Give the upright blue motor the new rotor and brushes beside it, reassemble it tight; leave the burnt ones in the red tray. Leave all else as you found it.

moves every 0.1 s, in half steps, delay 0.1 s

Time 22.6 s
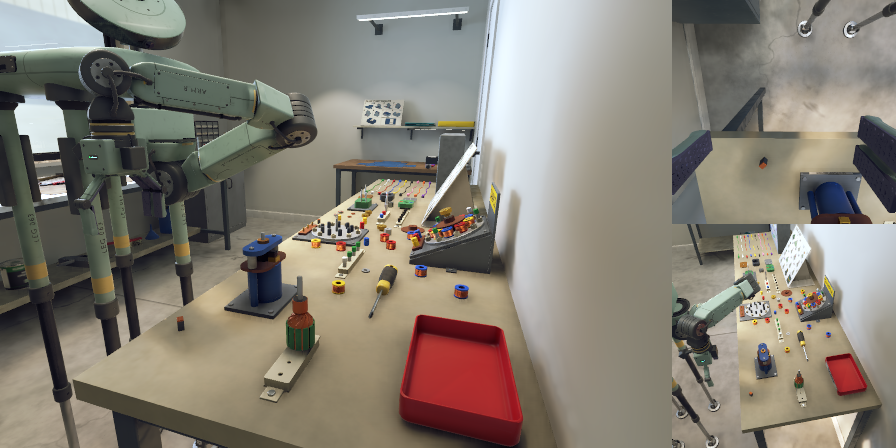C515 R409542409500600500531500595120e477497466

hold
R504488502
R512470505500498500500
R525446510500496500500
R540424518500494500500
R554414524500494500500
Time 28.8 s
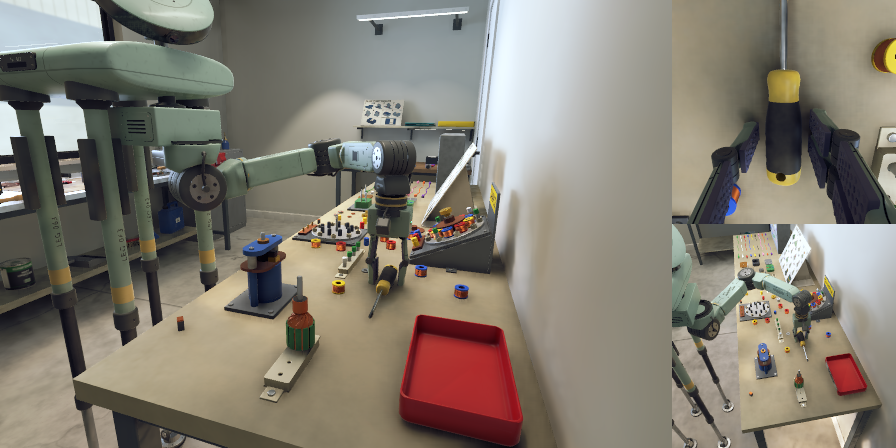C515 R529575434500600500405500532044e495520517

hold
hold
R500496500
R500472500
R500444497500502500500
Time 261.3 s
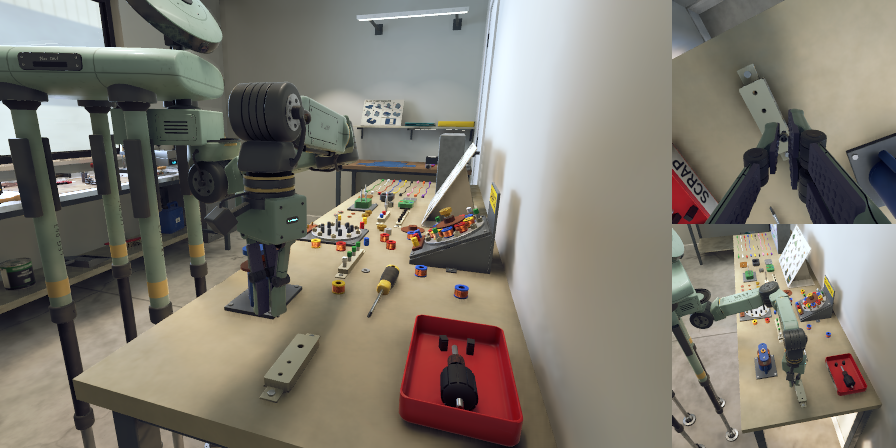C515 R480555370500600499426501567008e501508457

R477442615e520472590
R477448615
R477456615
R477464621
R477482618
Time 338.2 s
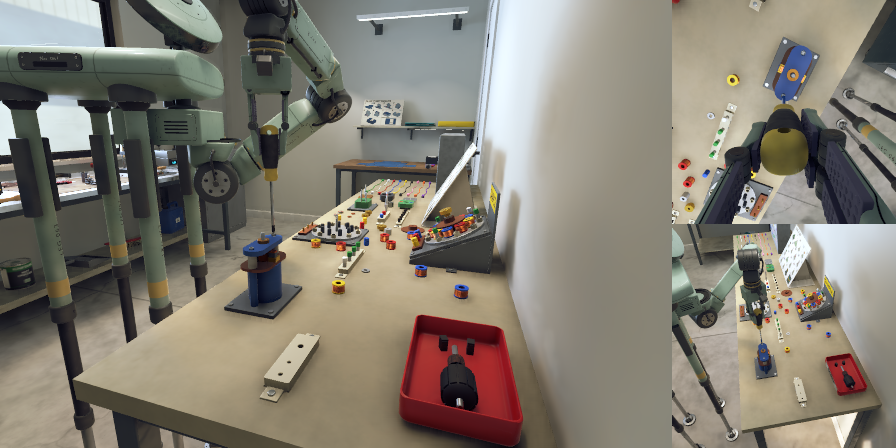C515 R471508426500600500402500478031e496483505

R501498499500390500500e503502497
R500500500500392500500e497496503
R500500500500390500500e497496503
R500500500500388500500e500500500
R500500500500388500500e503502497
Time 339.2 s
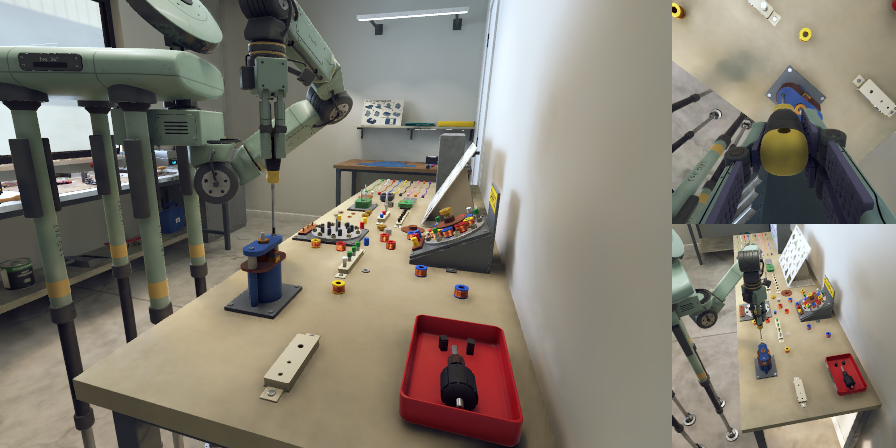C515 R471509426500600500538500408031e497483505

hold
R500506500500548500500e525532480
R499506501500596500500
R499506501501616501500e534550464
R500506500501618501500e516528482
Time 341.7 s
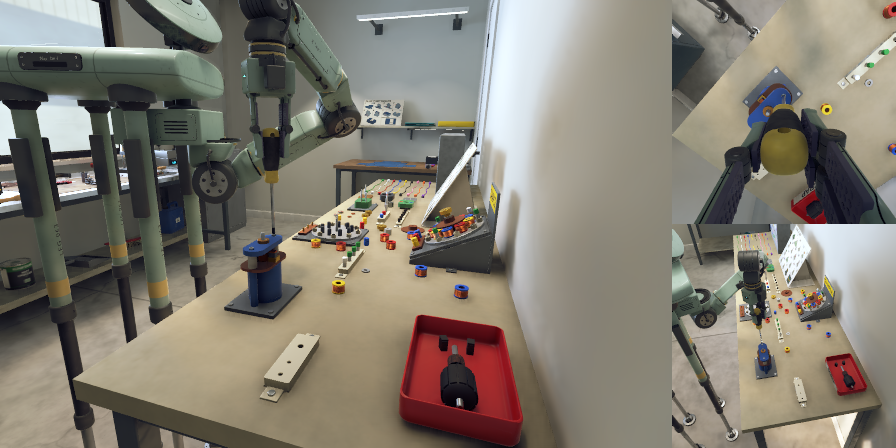C515 R471509426500600500592500539031e503492498

R501500499500506500500
R500494500500472500500
R500492503500434500500e471458534
R500494503499406501500e462450542
R500498500499392501500e476470524
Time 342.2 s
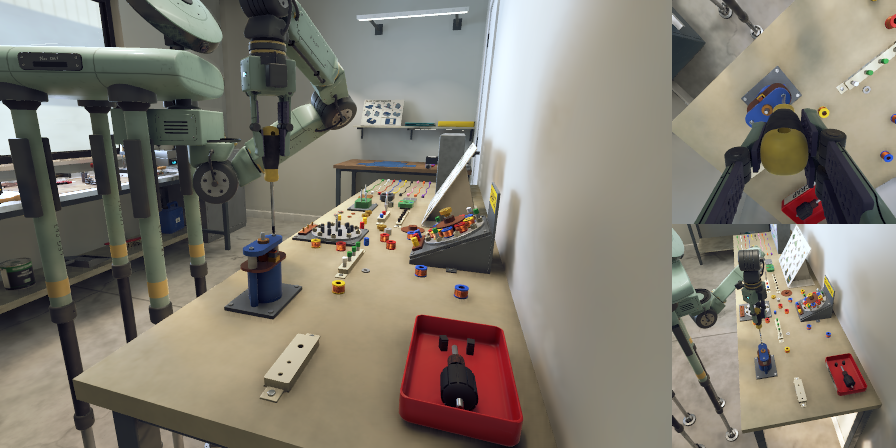C515 R471508426500600500580500560031e499487502

R500500500500392500500e494494505
R500500500500392500500e501502499
R499500501500390500500e503502497
R499500501500390500500e499496501
R500500500500388500500e496494504
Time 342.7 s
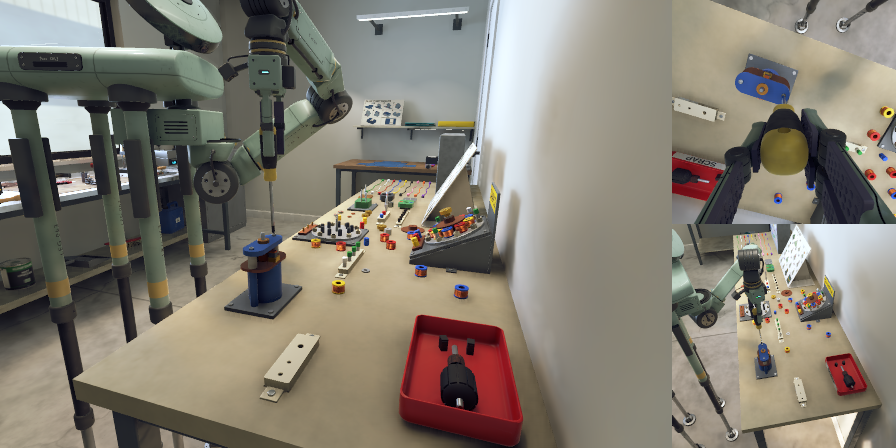C515 R471508426500600500489500599031e496483505

R500500500500390500500e497498500
R499500499500390500500e500502497
R499500499500390500500e503502497
R500498500500390500500e503502497
R500500500500388500500e503504497
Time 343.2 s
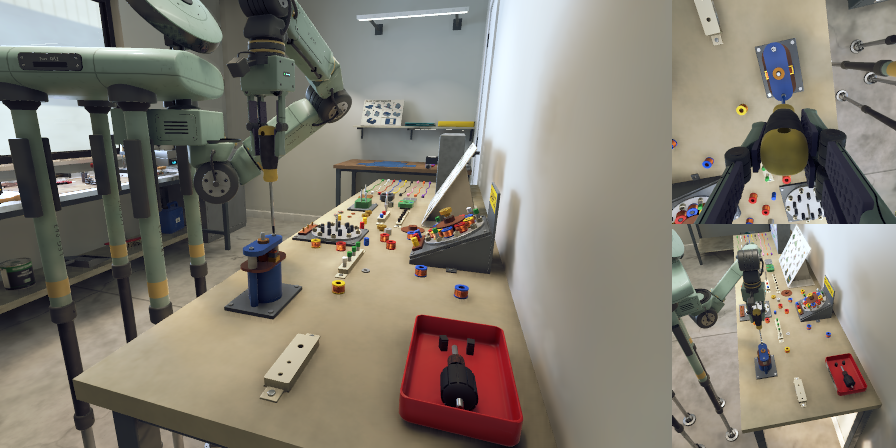C515 R471508426500600500408500540031e496483505

R500500500500390500500e503504497
R500500500500388500500e501502499
R499500499500392500500e496494501
R500500497500390500500e496494501
R501498499500390500500e500500500
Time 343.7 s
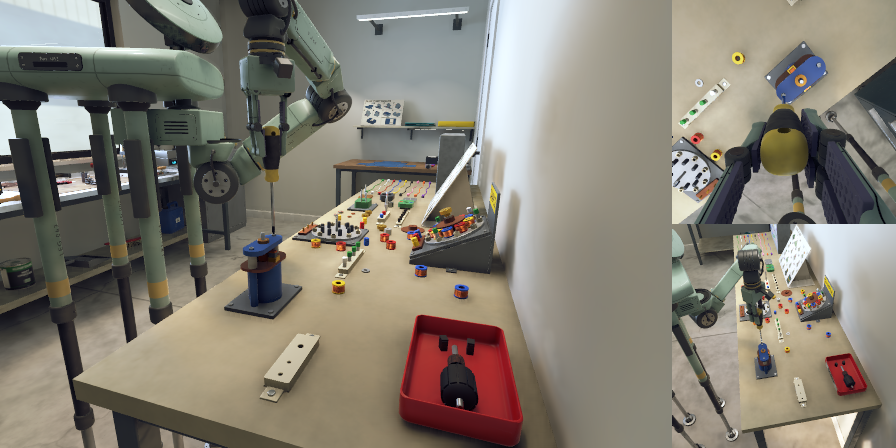C515 R471508426500600500419500441031e496483505

R500500500500388500500e503504497
R500500500500392500500e503504497
R500500500500392500500e503504497
R500500500500396500500e503504497
R500506500500426500500e507508496
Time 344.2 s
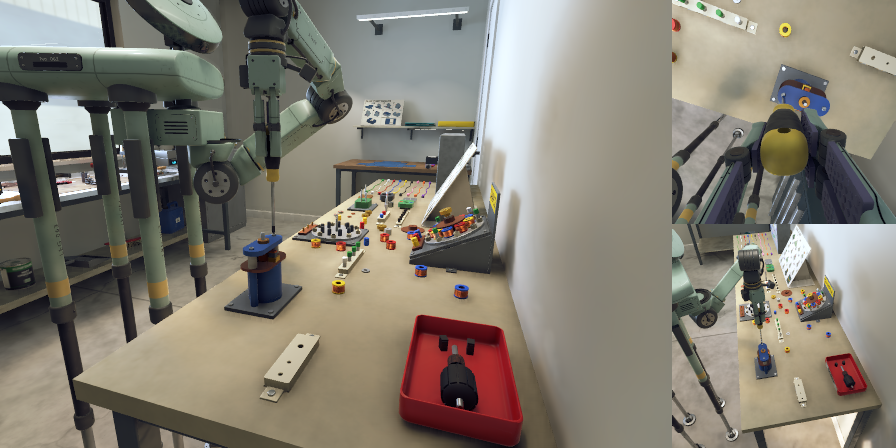C515 R471508426500600500511500401031e496483504

R500514500500458500500
R501510499500480500500
Re503504500
R503508500
hold
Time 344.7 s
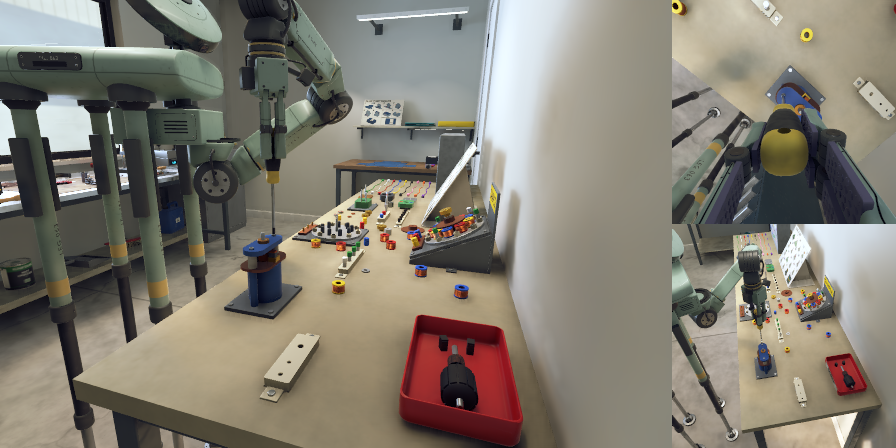C515 R471509426500600500539500408031e497483505

R500508500500508500500
R500506500500548500500
R497506500500592500500e536552462
R500506500501614501500e532548463
R500506500501618501500e515526484
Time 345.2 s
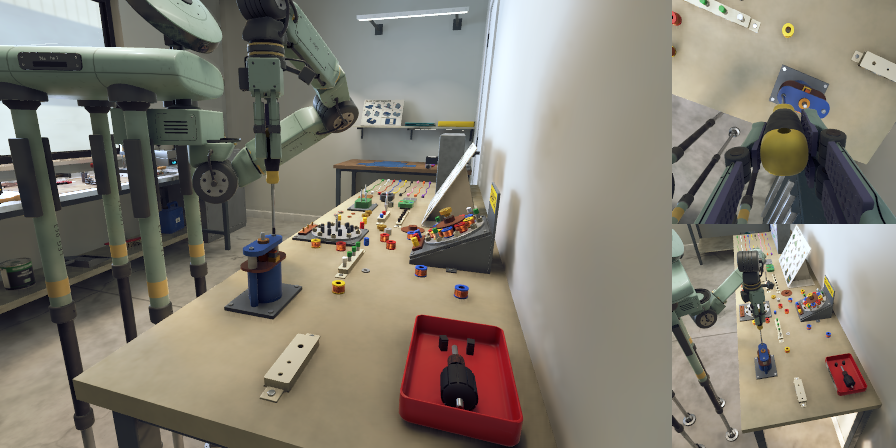C515 R471509426501600500495500400031e501489501

R500506503500614500500e504510499
R500506503500618500500e503506503
R501506501501616501500e503504503
R503506500501616501500e501502501
R501506501501614501500e501502501
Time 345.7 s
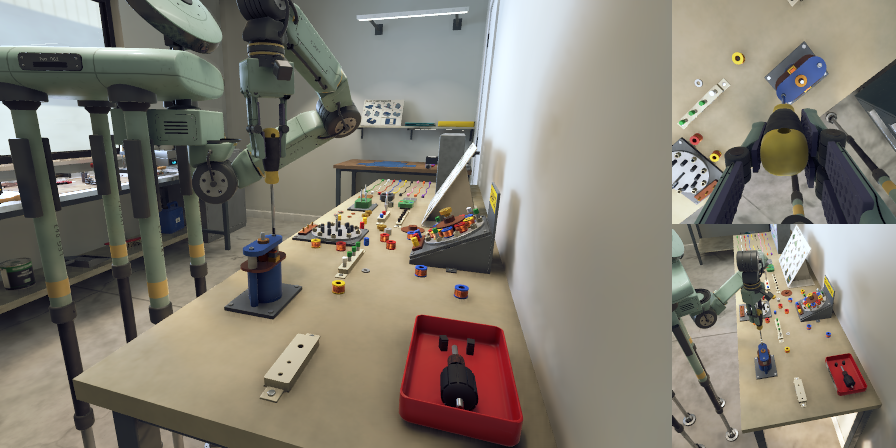C515 R471509426501600499409500458031e502492499

R501506501501616501500e501502501
R503506500500618500500e501502501
R503506500501620501500e501504501
R501506499500618500500e501502501
R501506499500616500500e501502501
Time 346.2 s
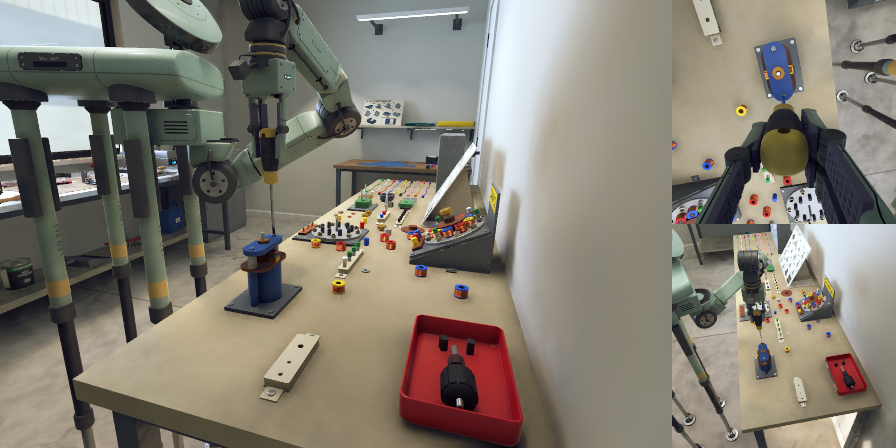C515 R471509426500600499420500560031e503492499

R501506499500618500500e501502499
R501508499500616500500e501504499
R501508499500618500500e500502500
R503508497500618500500e500502500
R503508497500616500500e501502499
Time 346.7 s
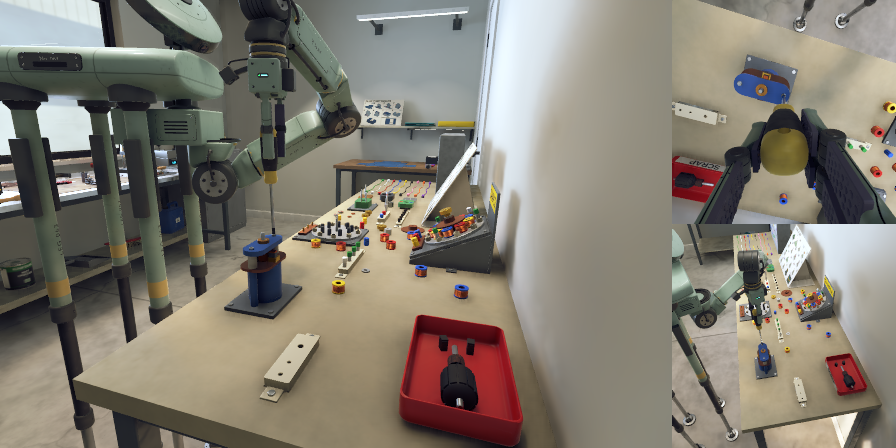C515 R471509426500600500515500599031e503492499

R500508497500616500500e501504499
R500508497500616500500e501502499
R500508497500610500500e501502499
R500508497500582500500e503504500
R501506499500542500500e500502503
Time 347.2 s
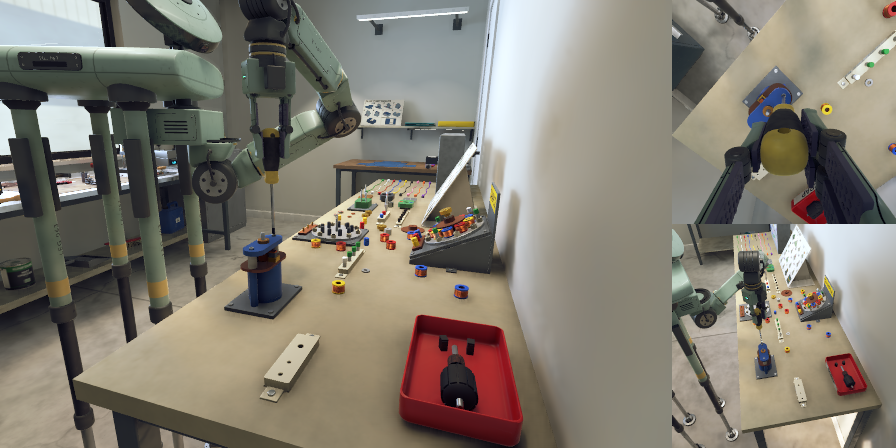C515 R471509426500600500592500539031e503492498

R500500500499506501500
R501492501499472501500
R499492501500434500500
R499494501500404500500
R500498500500392500500e475466526
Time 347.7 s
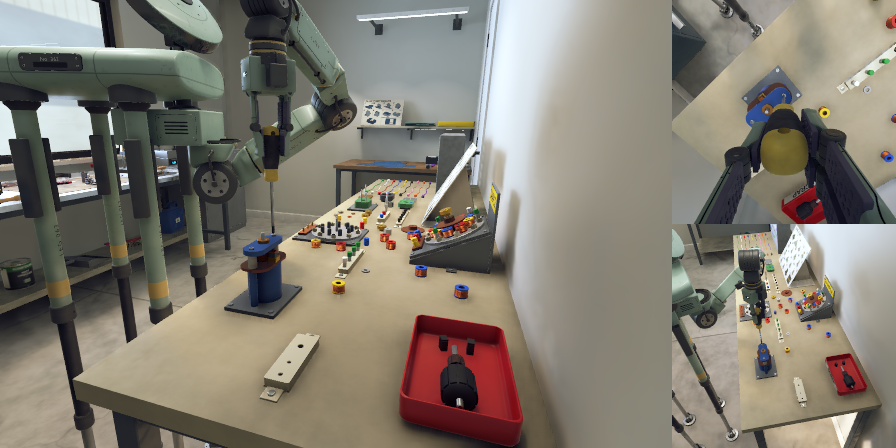C515 R471508426500600500580500560031e500487502

R501500501499390501500e494492508
R500500500500390500500e503504500
R499500501500388500500e503504497
R499500501500388500500e499498501
R500500500500390500500e496494504
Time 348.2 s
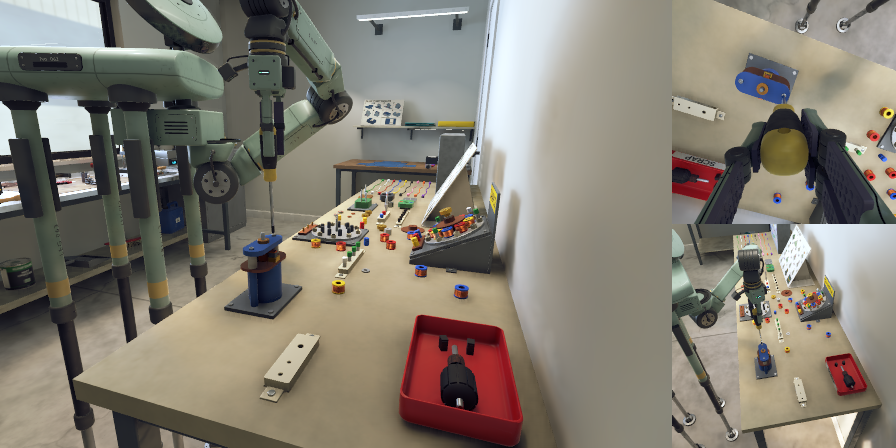C515 R471508426500600500488500599031e497483505

R500500500500390500500e499496501
R500500500500390500500e501502499
R500500500500390500500e501504499
R500498500500390500500e501502499
R499498499500388500500e503502497
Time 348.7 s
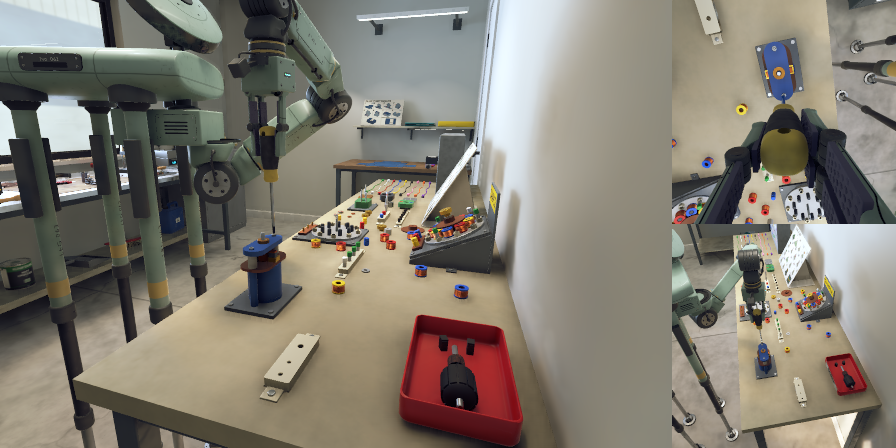C515 R471508426500600500409500540031e496483505

R499500499500388500500e503502497
R500502500500390500500e497496503
R500500500500392500500e497496503
R499498499500392500500e499500499
R499500499500390500500e502502496
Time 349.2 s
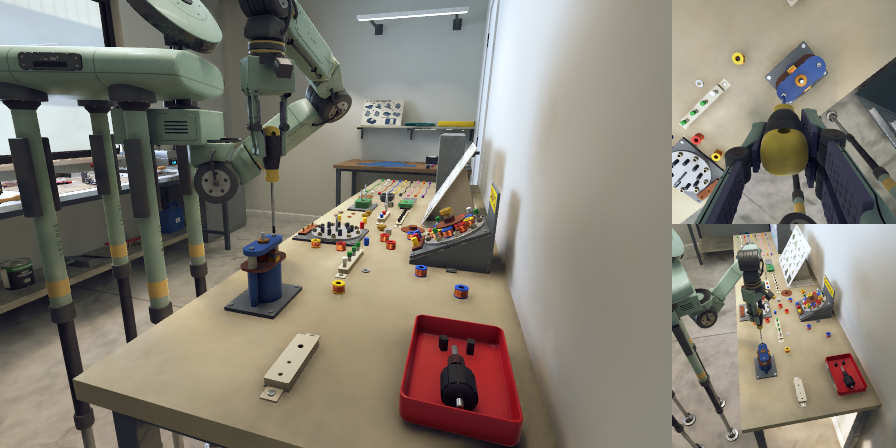C515 R471508426500600500419500441031e496482505

R500500500500388500500e503504497
R500500500500390500500e503504497
R501500499500388500500e503504497
R501500499500394500500e496494504
R500506500500422500500e498498504
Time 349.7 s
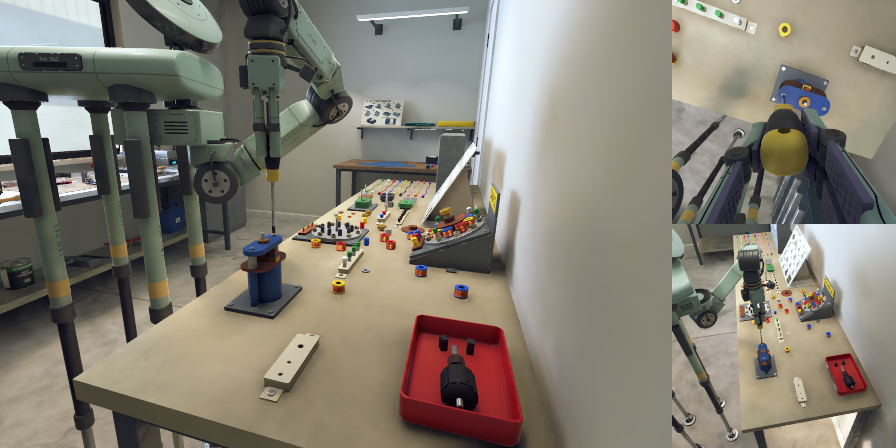C515 R471508426500600500511500401031e497483504

R499512501500458500500e507510499
R500510500500482500500e509512498
hold
hold
R500508500500550500500
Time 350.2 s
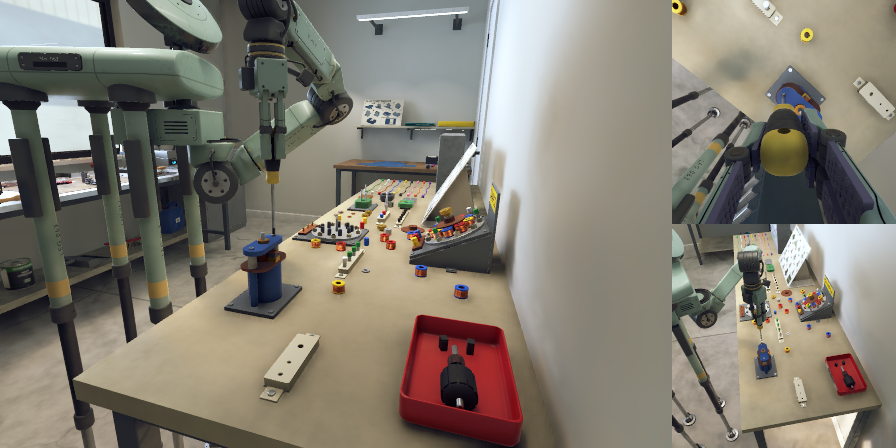C515 R471509426500600500539500408031e497484504

R500508500500600500500
R501508499501616501500e533550465
R501508499501616501500e516526482
R501508501501620501500e507512499
R501508501501618501500e503506503
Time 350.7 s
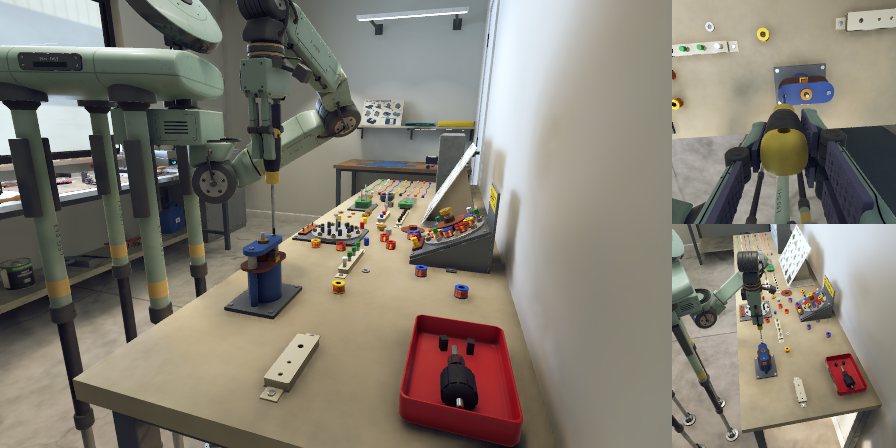C515 R471509426501600500452500412031e502491498

R501508501501618501500e503506503
R500508500501618501500e503504503
R500508500500618500500e503504503
R501508501501620501500e503504503
R503508500501620501500e503506503
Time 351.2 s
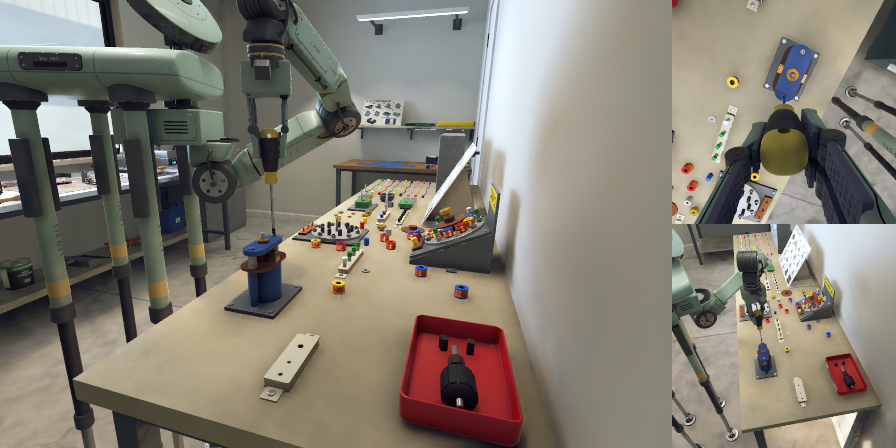C515 R471509426501600500400501503031e503492498

R503508500501620501500e503506500
R501508499500618500500e503504500
R501508499500620500500e501502501
R501508499500620500500e501502501
R501508499500622500500e501504501
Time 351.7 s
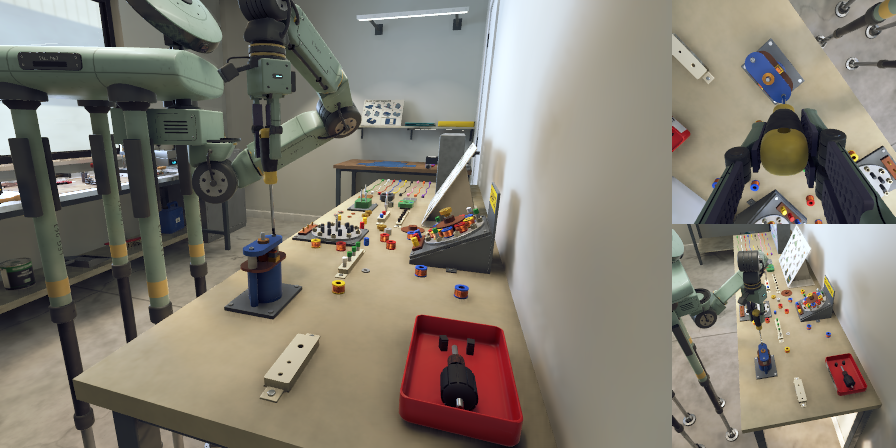C515 R471509426500600500458500591031e503492499

R501508499500620500500e501504501
R501508499500620500500e501504499
R501508499500620500500e503504500
R501508499500620500500e501502499
R500508497500622500500e500502500
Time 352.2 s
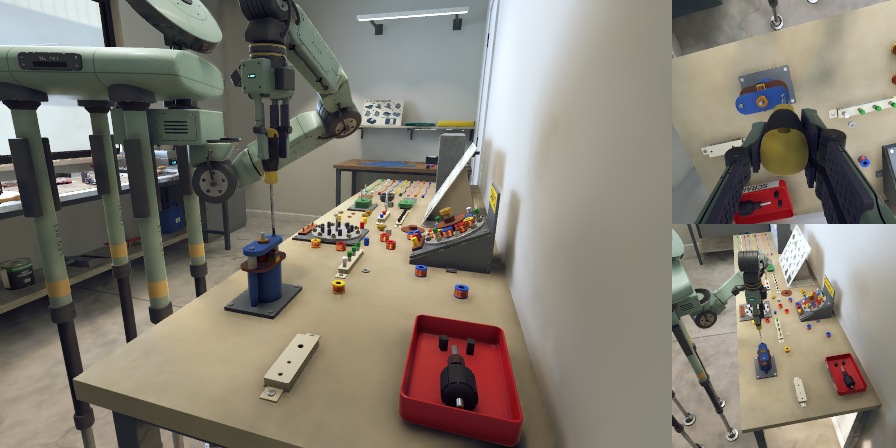C515 R471509426500600500563500578031e503492499

R500508497500610500500e500502500
R500508497500570500500e503504500
R501508499500528500500e503504500
hold
hold
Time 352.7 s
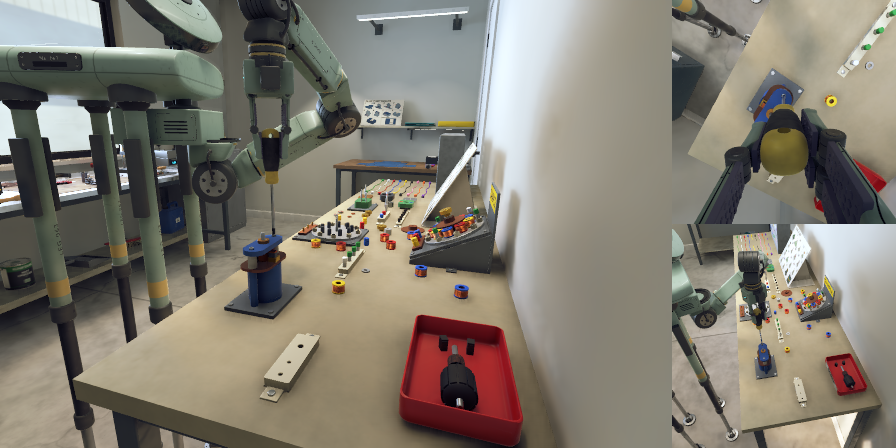C515 R471509426500600500597500526031e503492498

R500500500500486500500
R500492500500464500500
R500490500500434500500
R500494500499406501500
R500498500499392501500e476468527
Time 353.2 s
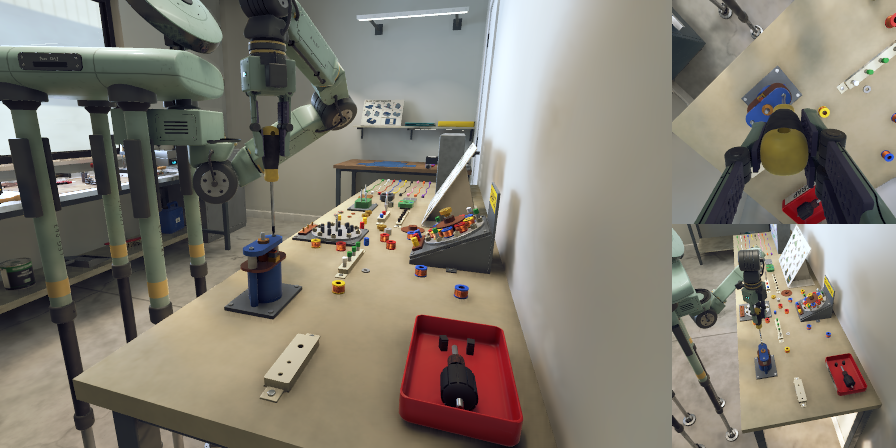C515 R471508426500600500580500559031e500487501

R501500501500388500500e494492508
R501500501500388500500e501502499
R499500501500390500500e497498503
R499500501500390500500e496494504
R499500501500390500500e499498501
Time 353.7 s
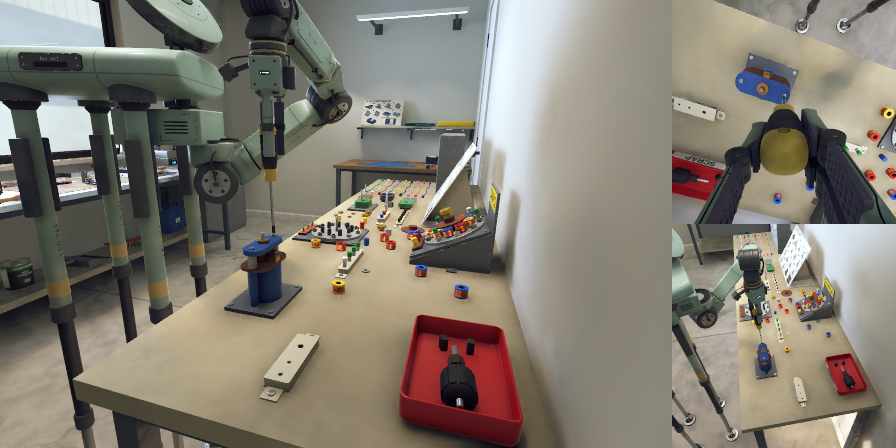C515 R471508426500600500490500599031e496483505

R500500500500388500500e501502499
R500500500500388500500e503504497
R499500499500390500500e503502497
R497500500500388500500e503502497
R500500500500388500500e503504497
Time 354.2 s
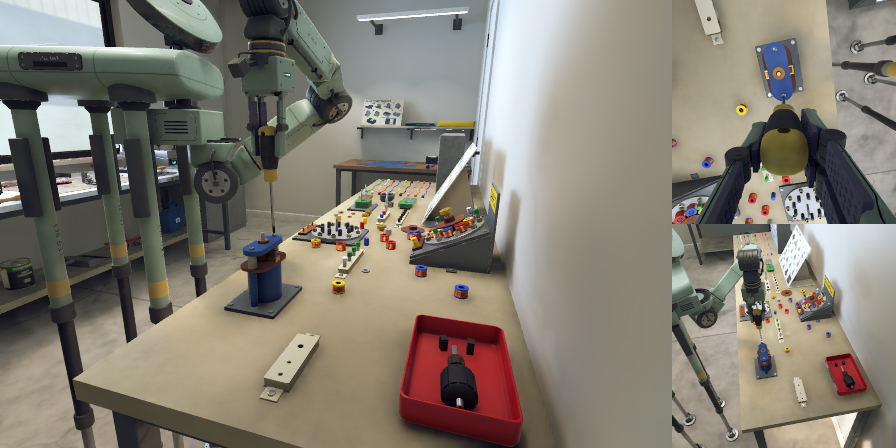C515 R471508426500600500408500540031e496483505

R500498500500392500500e500502497
R499498499500392500500e496494501
R499500499500390500500e496494501
R500500500500388500500e500500500
R500500500500388500500e503504497
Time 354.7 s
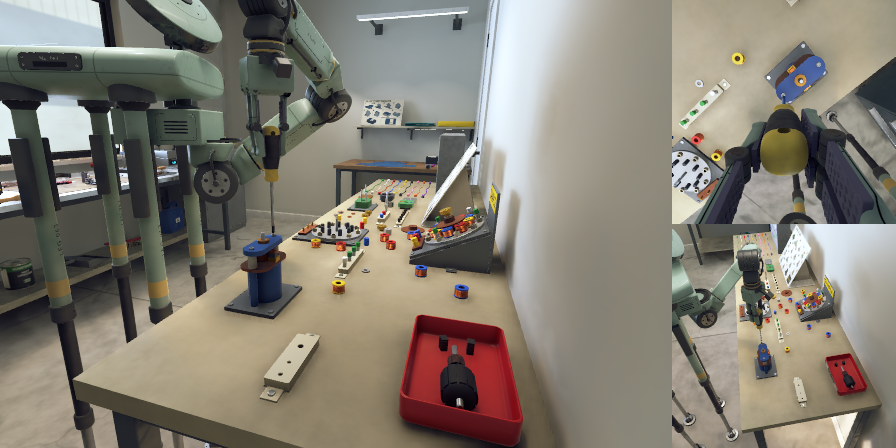C515 R471508426500600500420500440031e496482505

R501500499500390500500e503502497
R501500499500392500500e503502497
R500500500500390500500e503504497
R500500500500394500500e496496504
R500506500500424500500e497498506
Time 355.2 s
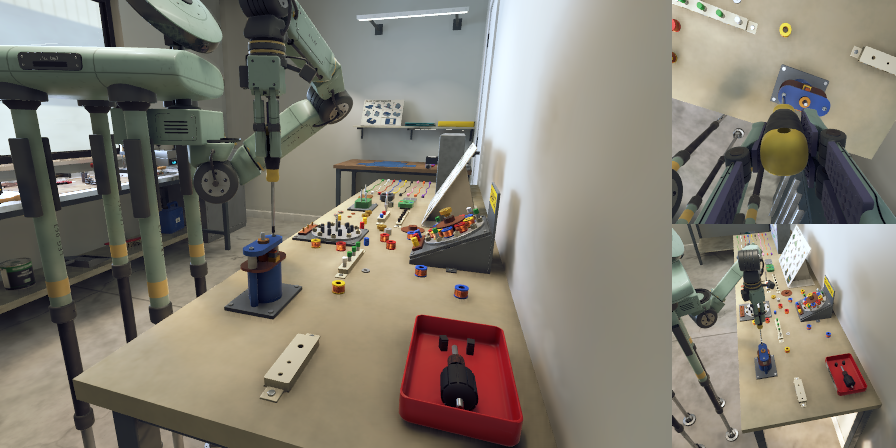C515 R471508426500600500510500401031e497483504

R500512500500456500500e507510499
R500510500500482500500e510512496
hold
hold
hold
R500506500501546501500
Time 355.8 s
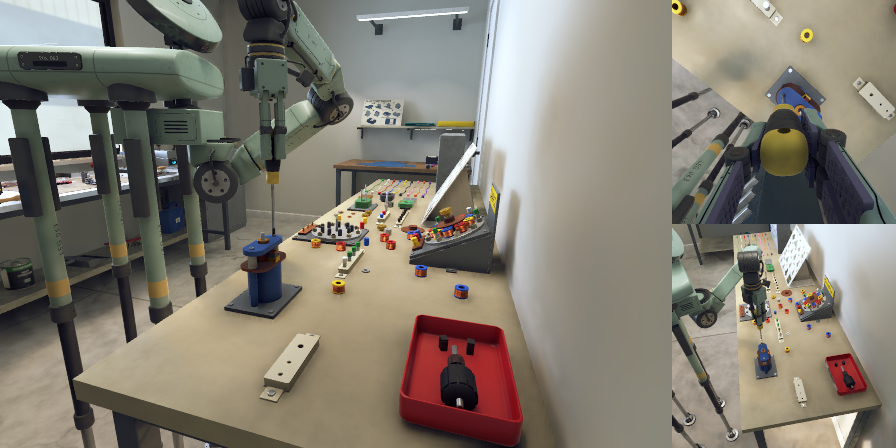C515 R471510426501600500539500408031e497484504

R500506500501590501500
R500506500501608501500e532550463
R500506500501610501500e519532480
R500506500501610501500e507514496
R500506500501612501500e504506502
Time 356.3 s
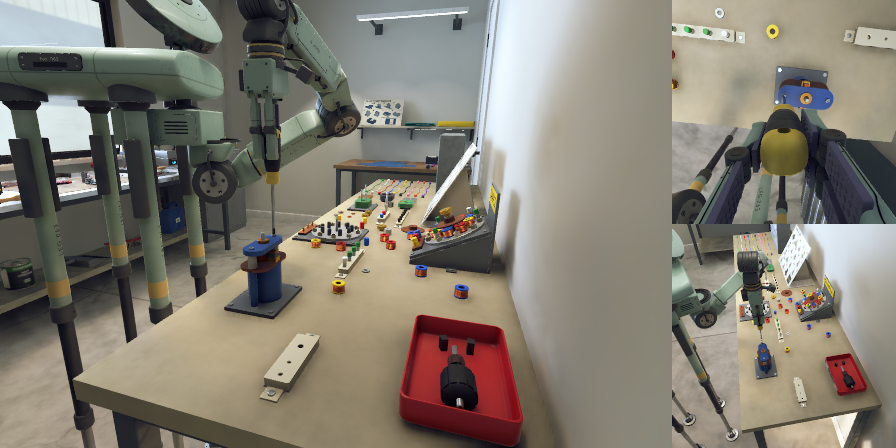C515 R471510426501600500469500405031e502492498

R500506500501612501500e504506502
R500506500501602501500e504506502
R500506500500568500500
Re503506500
R500506500
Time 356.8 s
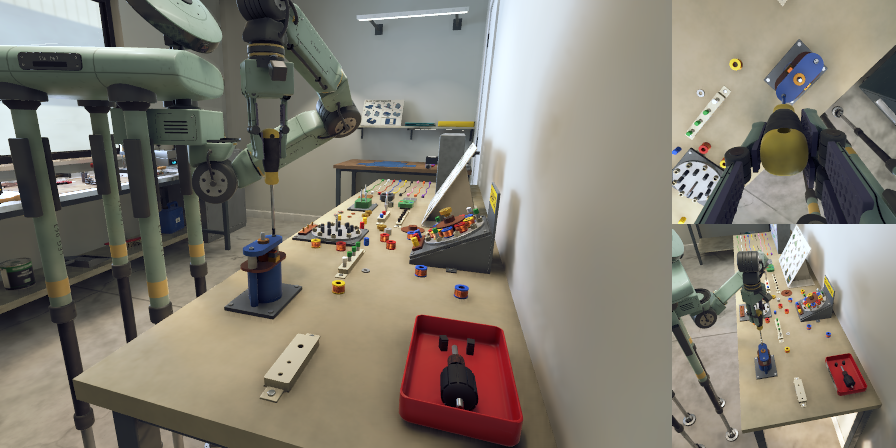C515 R471510426501600500408501462031e503492498

hold
R500504500501502501500
R500496500501490501500
R501486499501478501500
R507478499500498500500e487478506
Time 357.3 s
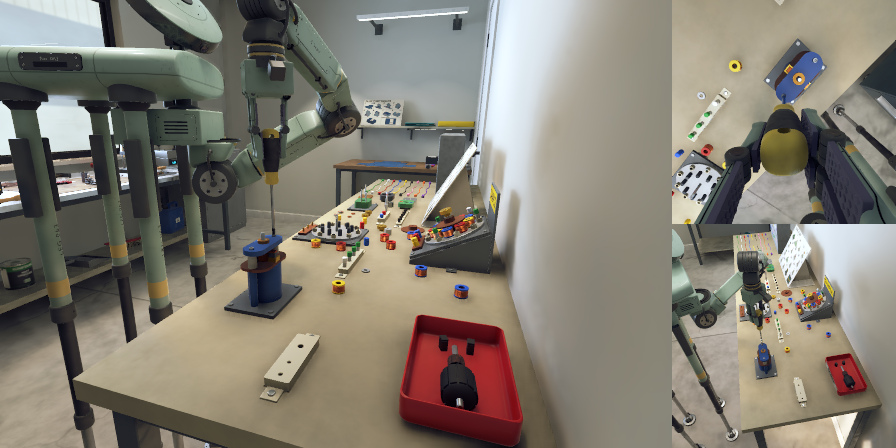C515 R471509426500600500408500460031e502491499

R516476497500530500500e490482507
R534486493500562500500e494490508
R550502490500580500500e500502508
R571522487500578500500e510518505
R590536480499566499500e518532502
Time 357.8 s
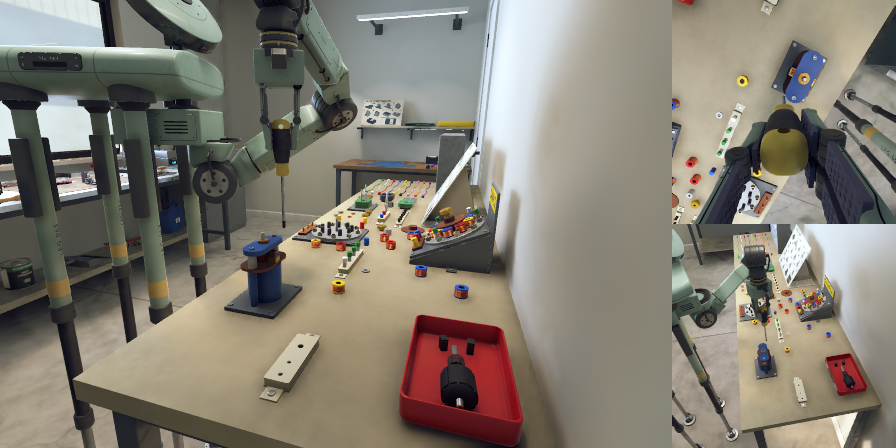C515 R478506424500600500400500495031e500488500

R597548479497544500500e523540498
R596556478497524500500e512524508
R596564478494510500500e511524515
R590566480487504501500
R590572480471500507500
